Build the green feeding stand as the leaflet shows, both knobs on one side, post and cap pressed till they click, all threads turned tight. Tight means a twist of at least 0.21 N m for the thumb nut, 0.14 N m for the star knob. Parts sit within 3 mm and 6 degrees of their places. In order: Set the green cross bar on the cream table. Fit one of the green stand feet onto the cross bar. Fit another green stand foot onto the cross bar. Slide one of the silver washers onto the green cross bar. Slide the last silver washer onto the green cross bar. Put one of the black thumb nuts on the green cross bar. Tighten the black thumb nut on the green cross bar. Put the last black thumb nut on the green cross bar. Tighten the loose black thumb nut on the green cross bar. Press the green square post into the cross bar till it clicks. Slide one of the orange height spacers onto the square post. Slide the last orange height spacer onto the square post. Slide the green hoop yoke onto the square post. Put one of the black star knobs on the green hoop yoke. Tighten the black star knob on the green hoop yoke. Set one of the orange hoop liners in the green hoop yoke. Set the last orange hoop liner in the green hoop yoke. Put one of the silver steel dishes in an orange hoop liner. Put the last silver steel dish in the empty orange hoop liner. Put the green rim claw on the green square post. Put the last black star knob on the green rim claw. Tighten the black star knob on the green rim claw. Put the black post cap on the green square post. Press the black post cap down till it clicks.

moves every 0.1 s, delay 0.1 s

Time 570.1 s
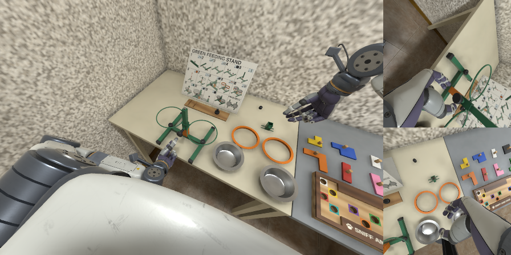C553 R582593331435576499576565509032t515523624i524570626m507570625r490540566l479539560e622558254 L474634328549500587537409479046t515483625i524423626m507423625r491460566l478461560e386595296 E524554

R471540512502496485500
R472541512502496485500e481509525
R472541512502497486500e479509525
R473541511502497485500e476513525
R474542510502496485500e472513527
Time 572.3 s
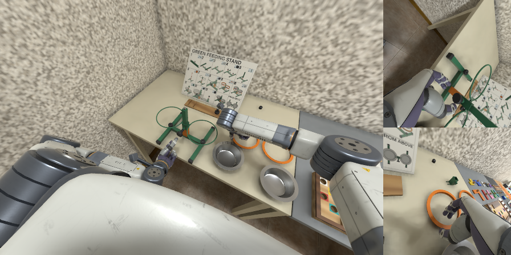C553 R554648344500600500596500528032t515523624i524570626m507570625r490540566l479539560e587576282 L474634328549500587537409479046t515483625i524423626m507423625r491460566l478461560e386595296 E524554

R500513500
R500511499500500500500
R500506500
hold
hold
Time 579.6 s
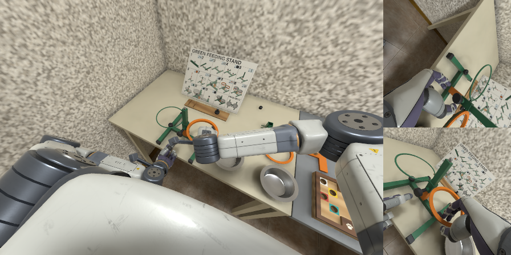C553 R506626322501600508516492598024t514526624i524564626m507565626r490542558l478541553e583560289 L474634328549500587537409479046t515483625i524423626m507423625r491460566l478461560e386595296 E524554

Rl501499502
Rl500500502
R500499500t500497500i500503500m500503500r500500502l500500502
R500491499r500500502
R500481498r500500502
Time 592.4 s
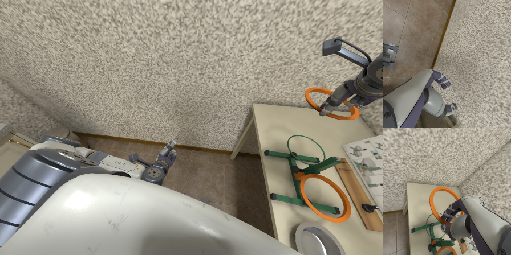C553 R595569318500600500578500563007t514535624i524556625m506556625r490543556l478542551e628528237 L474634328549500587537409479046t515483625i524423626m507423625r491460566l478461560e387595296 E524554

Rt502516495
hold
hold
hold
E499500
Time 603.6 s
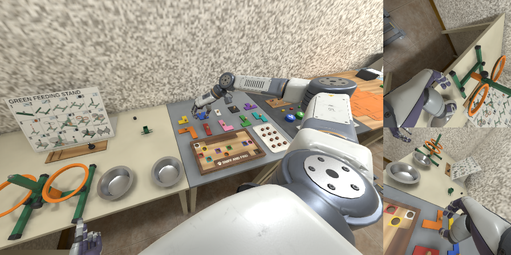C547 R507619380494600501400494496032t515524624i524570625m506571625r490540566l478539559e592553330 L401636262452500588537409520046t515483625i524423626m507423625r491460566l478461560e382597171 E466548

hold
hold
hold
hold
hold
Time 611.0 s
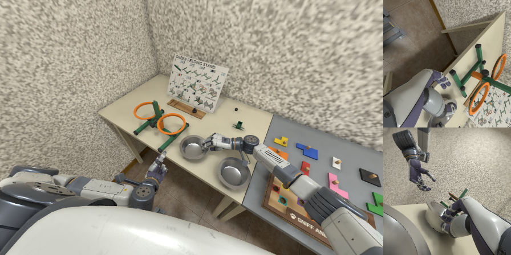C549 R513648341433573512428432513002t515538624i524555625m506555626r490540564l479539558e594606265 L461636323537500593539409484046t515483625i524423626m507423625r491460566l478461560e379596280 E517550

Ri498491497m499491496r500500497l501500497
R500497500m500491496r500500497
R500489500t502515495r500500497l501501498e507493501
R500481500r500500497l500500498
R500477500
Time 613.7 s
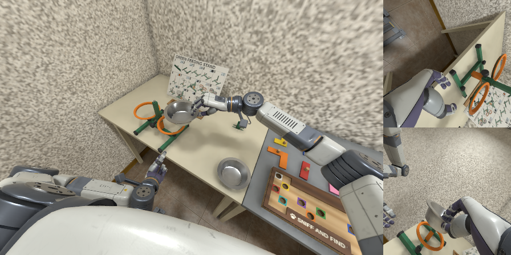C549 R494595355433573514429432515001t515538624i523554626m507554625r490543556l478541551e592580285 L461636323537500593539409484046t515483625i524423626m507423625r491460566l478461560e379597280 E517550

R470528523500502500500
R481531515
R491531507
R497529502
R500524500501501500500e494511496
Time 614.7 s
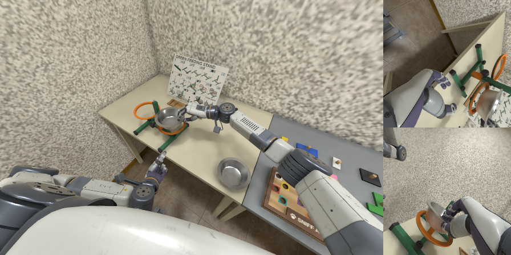C549 R482616364433573515429432517001t515538624i523554626m507554625r490543556l478541551e576591288 L461636323537500593539409484046t515483625i524423626m507423625r491460566l478461560e379596280 E517550

hold
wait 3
R500503501499500497500
R500507501498500493500
R499510502498500492500
R499512502498500492500t502512496i499494497m499493496
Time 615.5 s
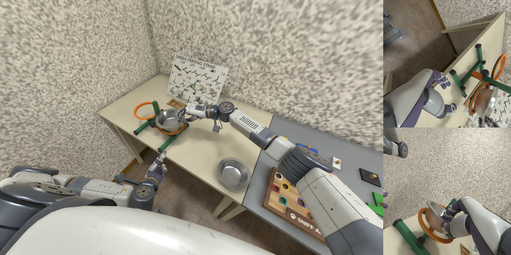C549 R482619365440578514424438518001t515538624i523554626m507554625r490543556l478541551e575588290 L461636323537500593539409484046t515483625i524423626m507423625r491460566l478461560e379596280 E517550

R499512501498500493500t501504499i500498499m500498499
R499509501499501495500t500499500i500501500m500501500
R498504500499501493500t500497500i499503500m500503500
R497498500498500490500t500495500i500505500m500505500
R497498500497500487500t500493500i500507500m500508500r500498504l500500503e497471513
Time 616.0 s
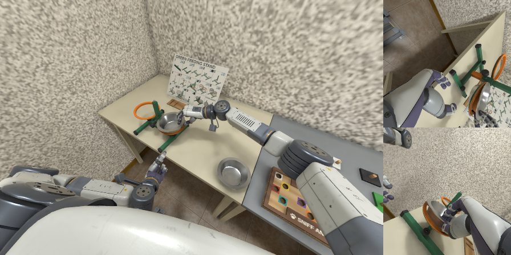C549 R482623365452587511416450520008t515535624i523558625m507557626r490543556l478541551e574582293 L461636323537500593539409484046t515483625i524423626m507423625r491460566l478461560e379596280 E517550

R497500500496500486500t500493500m500506500r500499504l500499503
R498500501497500486500t499494500r500498507l501498506
R499501501497500485500r500499504l500499503
R500501500496500486500m499500500r500500503l500500503
R500501500496500486500r500500502l500500502
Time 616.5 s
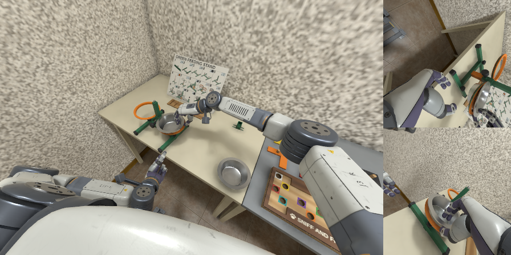C549 R482624365476597505406476523022t515526624i524563626m507563626r490541563l478540557e569568299 L461636323537500593539409484046t515483625i524423626m507423625r491460566l478461560e379597280 E517550

R501502500497500487500t500503500r500500502e485486506
R502502500498500488500t500504500r500500502l501500501
R502503499498500490500r500500502l501500501e489496503
R502503500498500493500t500502500r500499501
R502504499499500495500
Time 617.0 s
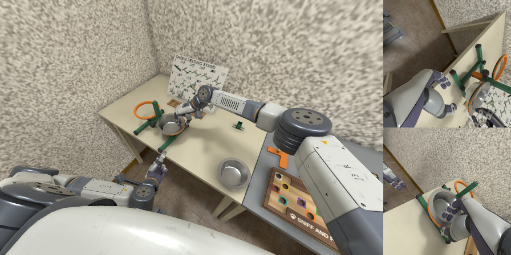C549 R484625365496600500403496524019t515530624i524563626m506563626r490541566l479539559e562563301 L461636323537500593539409484046t515483625i524423626m507423625r491460566l478461560e379596280 E517550

R501503500499499496500l500500501e495502499
R500503500
R501503499e499509499
R501502500e502505498
Rt500494500i500506500m501506500e501500499
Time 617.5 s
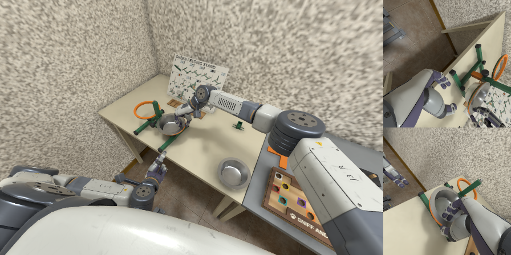C549 R484627364500600499403500523018t515530624i524563626m506563626r490540566l479539560e561565301 L461636323537500593539409484046t515483625i524423626m507423625r491460566l478461560e379596280 E517550

R500497500
R499493500m500505500
R500488500
R500483500
R500478500
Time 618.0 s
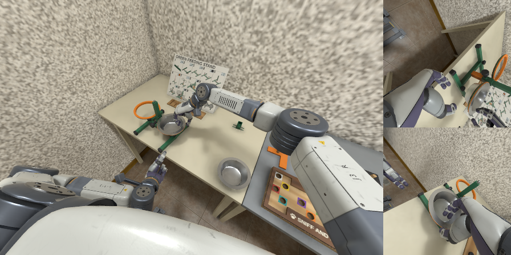C549 R484622364500600499403500523030t515524624i524569626m506570626r490540566l479539560e562562301 L461636323537500593539409484046t515483625i524423626m507423625r491460566l478461560e379596280 E517550

R500477500
R500485500
hold
hold
R500500500
hold
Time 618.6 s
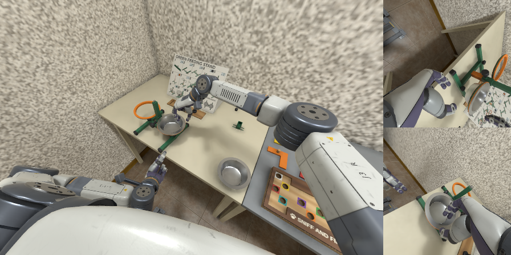C549 R484616364500600499403500523030t515524624i524569626m506570626r490540566l479539560e562559302 L461636323537500593539409484046t515483625i524423626m507423625r491460566l478461560e379596280 E517550

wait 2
R500498500 L500498500
R500492500e500491500 L500492500e500492500
R500484500e500482500 L500484500e500483500
R500477500e500477500 L500477500e500478500
R500474500e501477500 L500474499e499478501
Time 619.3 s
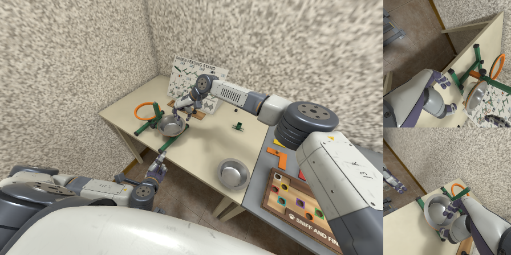C549 R484615364500600499403500523030t515524624i524569626m506570626r490540566l479539560e563557302 L461635323537500593539409484046t515483625i524423626m507423625r491460566l478461560e379595280 E517550

R500476500e501479500 L500477500e499479500
R500479500e501480500 L500480501e500480500
R500482500e500481500 L500481500e500480500
R500483500e500481500 L500482500e500480500
R500487500e499483500 L500487500e501482499
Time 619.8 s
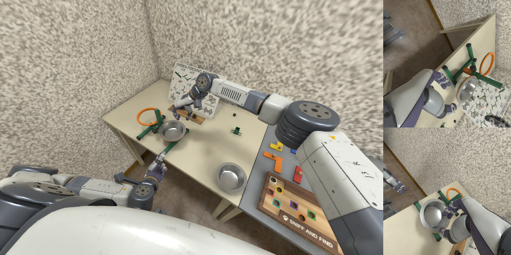C549 R484614364500600499403500523030t515524624i524569626m506570626r490540566l479539560e563557302 L461634323537500593539409484046t515483625i524423626m507423625r491460566l478461560e378595280 E517550

hold
hold
hold
hold
R500499500
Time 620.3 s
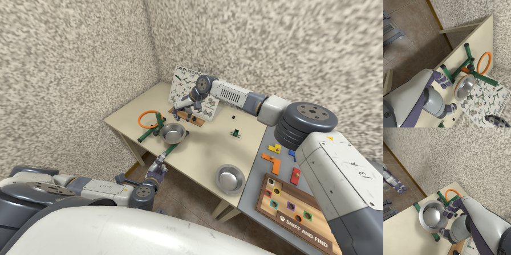C549 R484616364500600499403500523030t515524624i524569626m506570626r490540566l479539560e562559302 L461636323537500593539409484046t515483625i524423626m507423625r491460566l478461560e379597280 E517550

B500499501
L500499500 B498493503
B495482508
B491470513
B487459517
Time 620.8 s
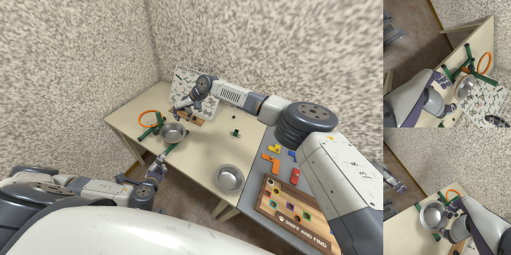C549 R485616364500600499403500523030t515524624i524569626m506570626r490540566l479539560e565558300 L462636323537500593539409485046t515483625i524423626m507423625r491460566l478461560e382596277 E517550

B485450520
B482444523
B479441526
B478441526
B477443525
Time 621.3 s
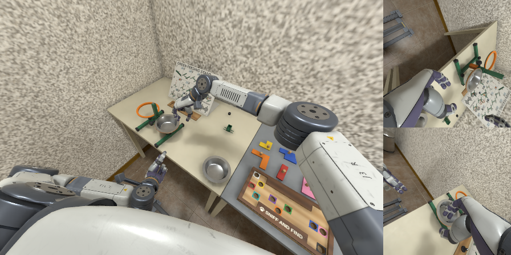C549 R484616364500600499403500523030t515524624i524569626m506570626r490540566l479539560e564558300 L461636323537500593539409484046t515483625i524423626m507423625r491460566l478461560e381596277 E517550

B478448523
B480454521
B483463517
B488474512
B493485507
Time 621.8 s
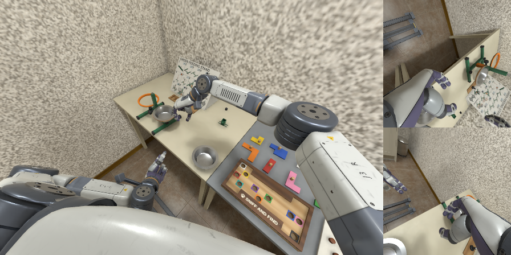C549 R484615365499600500403500523030t515524624i524569626m506570626r490540566l479539560e562559302 L461635323537500593540410484046t515483625i524423626m507423625r491460566l478461560e378597280 E517550

B497495502
hold
hold
hold
hold
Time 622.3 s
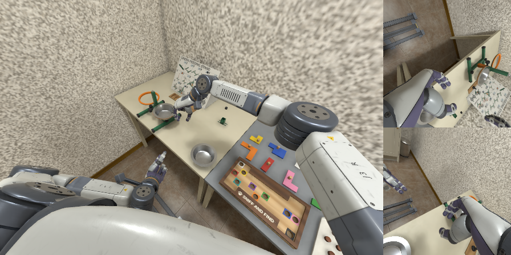C549 R484616364500600499403500523030t515524624i524569626m506570626r490540566l479539560e563558301 L462636323537500593539409484046t515483625i524423626m507423625r491460566l478461560e379596280 E517550

hold
hold
hold
L500499501497498498500t500497500i500504500m500503500
L501498500494496495500t500495500i500506500m500505500
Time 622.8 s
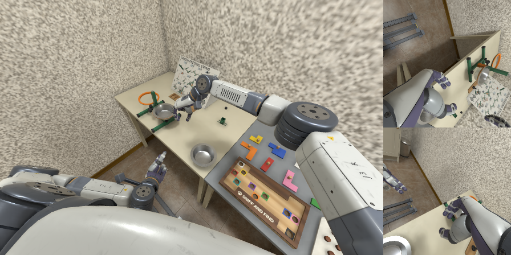C549 R484616364500600499403500523030t515524624i524569626m506570626r490540566l479539560e563558302 L461636323537501593539409485046t515483625i524423626m507423625r491460566l478461560e379597280 E517550

L502496500491494492500t500495500m500505500
L502496500488493490500t500495499i500503499m500502499
L503496501487492489500t499500500m500501500
L503497502487492489500t499500500m500501500
L503498503487492489500i500499500
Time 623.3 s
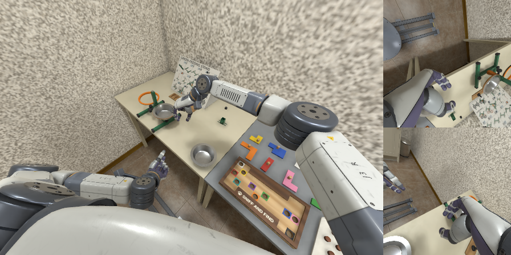C549 R484615364500600499403500523030t515524624i524569626m506570626r490540566l479539560e562558302 L462634323526514596523403508034t515478624i524429625m507428625r491460566l478461560e379596282 E517550

L504499504487492489500
L505499504488491489500
L505499504487491489500
L505500504487492489500
L505501505487492489500
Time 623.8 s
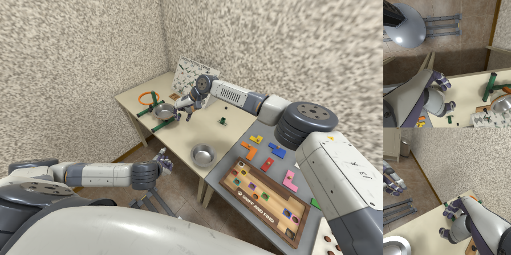C549 R484616364500600499403500523030t515524624i524569626m506570626r490540566l479539560e562558302 L464634325516533593499406534035t515478624i524429625m507429625r491460566l478461560e380594286 E517550

L505502506487492489500
L505502506487492489500
L506502506487492489500
L506503506487492489500
L506504506487492489500
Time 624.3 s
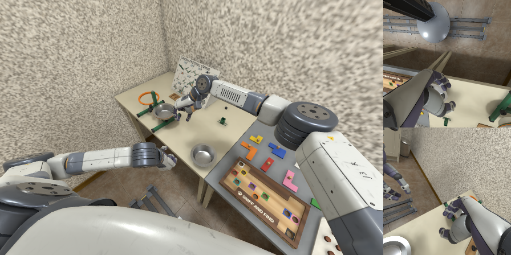C549 R484616364500600499403500523030t515524624i524569626m506570626r490540566l479539560e562558302 L467636328511553584474420554035t515478624i524429625m507429625r491460566l478461560e379592288 E517550

L507504507487492489500
L507504507487492489500
L507505507487492489500
L506506507488492489500
L506506508488492489500
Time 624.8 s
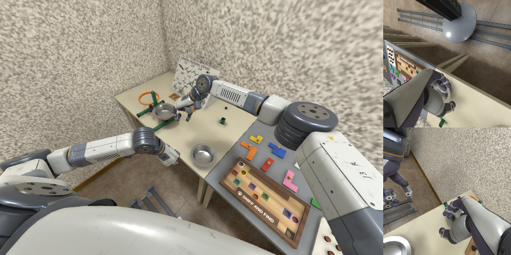C549 R484616364500600499403500523030t515524624i524569626m506570626r490540566l479539560e562558302 L471639331511570571450443565035t514478624i524429625m507429625r491460566l478461560e379591288 E517550

L506506507487492489500
L507507507487492489500
L507507507487492489500
L507507508487492489500
L507508508487492489500
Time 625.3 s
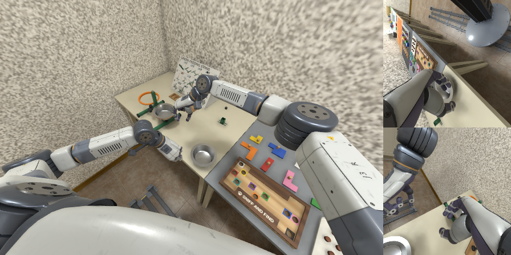C549 R484616364500600499403500523030t515524624i524569626m506570626r490540566l479539560e562558302 L475643334518582554430472566035t514478624i524429625m507429625r491460566l478461560e381593288 E517550

L507508507487491488500
L507508506488491489500
L506508507488492489500
L507508506487492489500
L506508506487492489500
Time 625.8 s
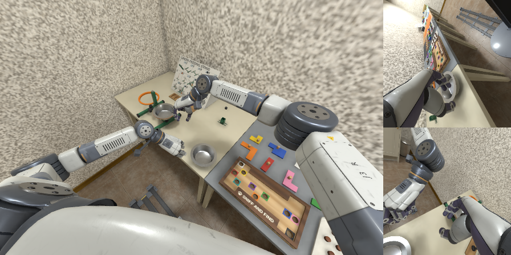C549 R484615364500600499403500523030t515524624i524569626m506570626r490540566l479539560e562558302 L479648338529589536418504557035t514478624i524429625m507429625r491460566l478461560e384598287 E517550

L506508506488492489500
L506509506488492489500
L506509505487492489500
L506508505487492489500
L506508505487492490500
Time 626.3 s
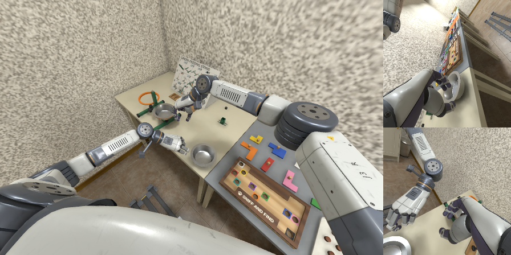C549 R484616364500600499403500523030t515524624i524569626m506570626r490540566l479539560e562558302 L483653340544588519414534539035t514478624i524429625m507429625r491460566l478461560e389606284 E517550

L506509504487491489500
L505509503488491489500
L505508503488492489500
L505507503487492489500
L505507502487492490500
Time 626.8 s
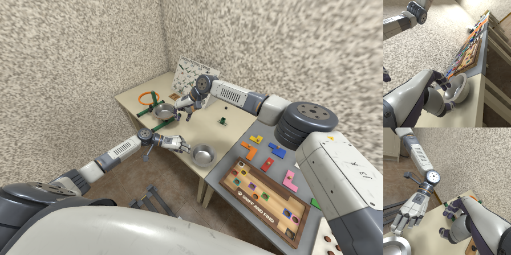C549 R484615364500600499403500523030t515524624i524569626m506570626r490540566l479539560e562558302 L486657342560580507420558514035t514478624i524429625m507429625r491460566l478461560e396614279 E517550

L504506501490493492500
L502505501493495494500
hold
L500500500499499499500
hold
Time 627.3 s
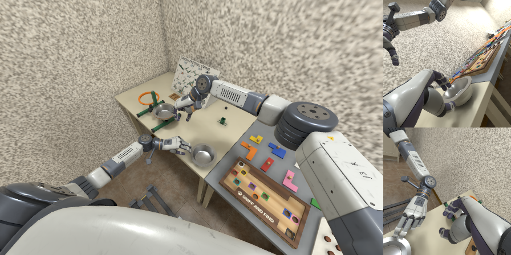C549 R484616364500600499403500523030t515524624i524569626m506570626r490540566l479539560e562558302 L488659342568573502427568498035t514478624i524429625m507429625r491460566l478461560e400617277 E517550

hold
hold
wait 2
L508507500
L515515501501501500500
L516517501
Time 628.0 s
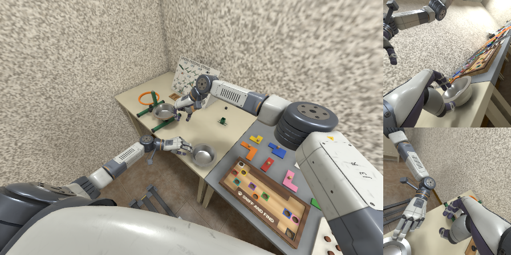C549 R484615364500600499403500523030t515524624i524569626m506570626r490540566l479539560e563558302 L491662342568573502427568498035t514478624i524429625m507429625r491460566l478461560e403619278 E517550

L514515501
L512512500
L510510500
L505506500
hold
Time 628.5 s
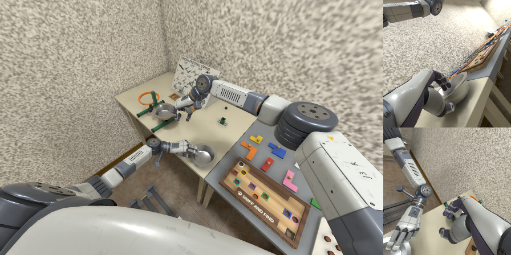C549 R484615364500600499403500523030t515524624i524569626m506570626r490540566l479539560e562558302 L497668342568573502427568499035t514478624i524429625m507429625r491460566l478461560e410622279 E517550

L500500500
Lt501495500i500504500m500505500
hold
Lt500495500i500504500m500505500
Lt500496500i500504500m500505500
Lt500496500i500504500m500505500
